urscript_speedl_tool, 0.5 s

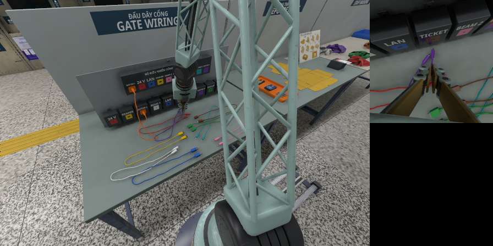R -15 577 724, -5 94 34, 99 1 13, 2. Base. Head -29 44. Camera 630, 0 70 71, 100 0 0

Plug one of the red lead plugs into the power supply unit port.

speedl(in_tool([-0.006, 0.047, -0.001, 0.04, 0.00, -0.14]), a=5)
rq_move(255)
set_base([0.000, 0.000, 0.000])
set_head([0.00, 0.00])
